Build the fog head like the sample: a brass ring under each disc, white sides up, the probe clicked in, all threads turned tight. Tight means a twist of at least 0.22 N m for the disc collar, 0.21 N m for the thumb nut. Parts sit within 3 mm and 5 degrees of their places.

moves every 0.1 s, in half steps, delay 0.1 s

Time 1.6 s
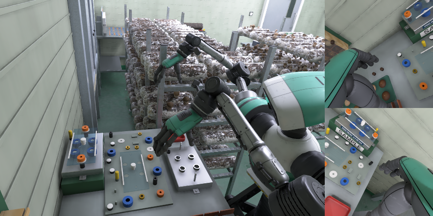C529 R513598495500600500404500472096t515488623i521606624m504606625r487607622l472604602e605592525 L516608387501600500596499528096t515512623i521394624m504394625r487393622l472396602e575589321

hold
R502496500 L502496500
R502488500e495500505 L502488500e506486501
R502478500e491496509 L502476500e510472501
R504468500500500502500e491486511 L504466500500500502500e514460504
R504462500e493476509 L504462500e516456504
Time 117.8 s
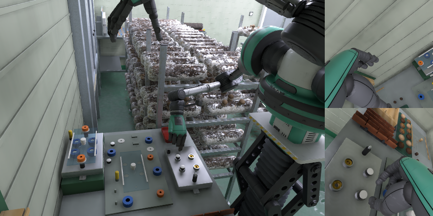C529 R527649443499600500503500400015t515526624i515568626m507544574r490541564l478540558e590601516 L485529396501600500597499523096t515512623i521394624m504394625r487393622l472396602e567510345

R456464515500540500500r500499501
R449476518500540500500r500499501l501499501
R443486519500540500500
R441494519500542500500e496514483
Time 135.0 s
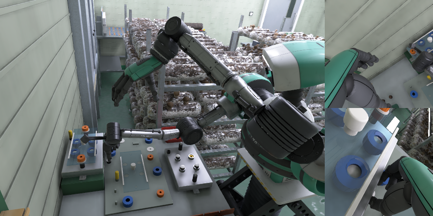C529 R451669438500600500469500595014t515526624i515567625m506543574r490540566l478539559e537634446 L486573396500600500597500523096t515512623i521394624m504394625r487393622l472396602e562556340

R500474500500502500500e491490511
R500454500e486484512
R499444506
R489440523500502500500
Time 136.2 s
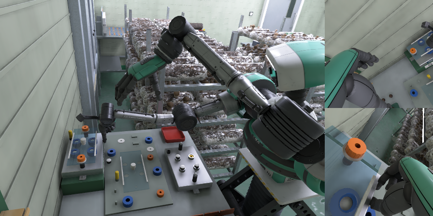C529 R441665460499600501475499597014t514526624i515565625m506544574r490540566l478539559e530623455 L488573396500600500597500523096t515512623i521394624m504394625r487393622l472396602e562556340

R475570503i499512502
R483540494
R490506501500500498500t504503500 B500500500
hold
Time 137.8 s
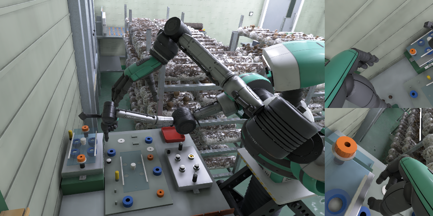C529 R445655458500600501476499597017t516524624i515570625m506544574r490540566l478539559e531627455 L485574396501600500597499522096t515512623i521394624m504394625r487393622l472396602e561556340

R522484408498502498500i500499500
R522526406
R517560426e509506473
R511572457498500500500e507514491
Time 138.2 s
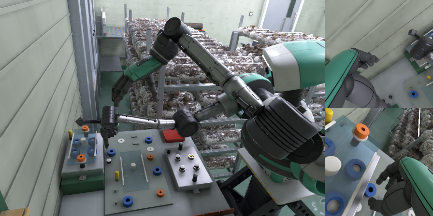C529 R449658440500600501477500597017t515524624i515570625m506543574r490540566l478539559e532626447 L485574396501600500597499522096t515512623i521394624m504394625r487393622l472396602e561556340

R504568484 L500500502
R500552496
R500532500498500500500
R502514500
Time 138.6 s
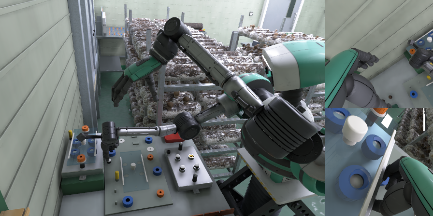C529 R449669438501600499477501597017t515524624i515570625m506543574r490540566l478539559e534628446 L485574396501600500597499522096t515512623i521394624m504394625r487393622l472396602e561556340

hold
hold
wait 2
R504508500502502500500
R508516499
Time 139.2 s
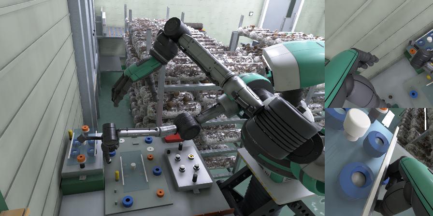C529 R450670438500600500477501597017t515524624i515570625m506543574r490540566l478539559e534629446 L485574396501600500597499522096t515512623i521394624m504394625r487393622l472396602e561556340

R508520499
R502516498
R500510500
hold
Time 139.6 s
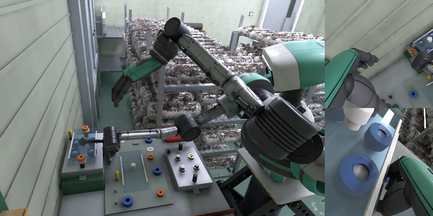C529 R450674438501600500478500597017t515524624i515570625m506543574r490540566l478539559e535630446 L485574396501600500597499522096t515512623i521394624m504394625r487393622l472396602e561556340

hold
Rt500503500i500498500
Rt500505500i500496500
Ri500496500
Rt500505500i500495500
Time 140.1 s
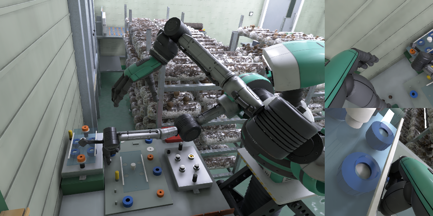C529 R450674438500600500478500597011t515529624i515566625m506543574r490540566l478539559e535630446 L485574396501600500597499522096t515512623i521394624m504394625r487393622l472396602e561556340

Rt500504500i500495500
Rt499504500i500495500
Rt499500500i500499500
Rt500504499i500496499m500500499
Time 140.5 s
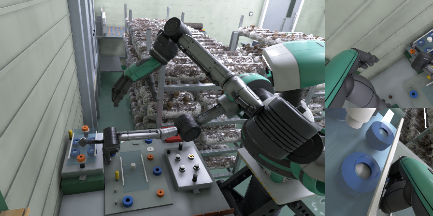C529 R450674438500600500478500597008t515531625i515563626m506543574r490540566l478539559e535630446 L485574396501600500597499522096t515512623i521394624m504394625r487393622l472396602e561556340

Rt501509497i501492497m500500497r500500497l501500498
Rt502512496i502489496
Rt501511497m500500497r500500497l501500497
R502490500t501511497i502489497m500500497r500500497
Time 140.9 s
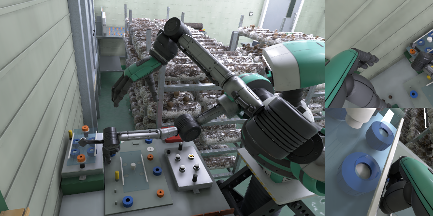C529 R450674438500600500478500597006t516532624i516562625m507544571r491540563l479539557e535630446 L485574396501600500597499522096t515512623i521394624m504394625r487393622l472396602e561556340

R502482500m500500497l500500498
R500480500m500500497r500500497l500500498
R500484500
Rm500500497r499500497l500501498
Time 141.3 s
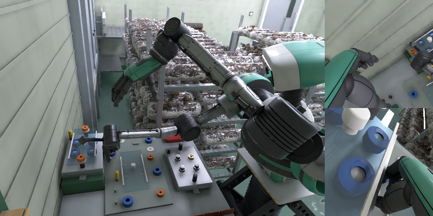C529 R450670438500600500478500597006t516532624i516562625m507544568r491540560l479540555e535630446 L485574396501600500597499522096t515512623i521394624m504394625r487393622l472396602e561556340

hold
Rm500500497r500501498l500501498
R500498500
Rm500501498r500501498l500501498
hold
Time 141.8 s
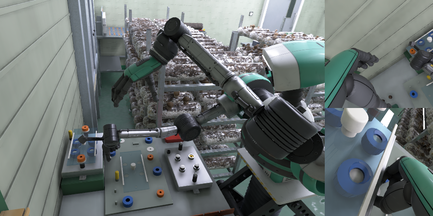C529 R450670438500600500478500597006t516532624i516562625m507544564r490541557l478541552e534630446 L485574396501600500597499522096t515512623i521394624m504394625r487393622l472396602e561556340

hold
Rm500500499r500502499
R502498500
hold
hold
